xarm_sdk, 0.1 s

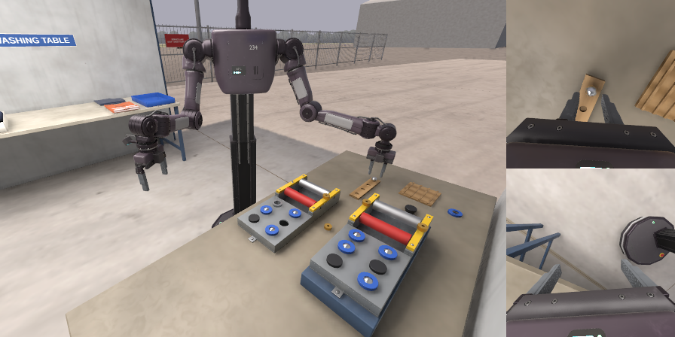R 490 -392 166, 0 0 -100, -93 38 0, 110. L 408 589 57, 0 0 -100, 67 74 0, 40. Base. Camera 1286 -141 619, -87 13 -48, 15 99 0
right.set_servo_cartesian([489.7, -392.1, 166.0, 179.9, 0.0, -112.1])
right.set_gripper_position(850)
left.set_servo_cartesian([407.6, 589.3, 57.2, -179.9, 0.2, 138.0])
left.set_gripper_position(306)
base.move(0.0, 0.0, 0.0)

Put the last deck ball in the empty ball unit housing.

right.set_servo_cartesian([489.5, -392.0, 166.1, 179.9, 0.1, -112.1])
left.set_servo_cartesian([407.3, 591.2, 50.7, -179.9, 0.2, 137.9])
base.move(0.2, 0.0, 0.0)
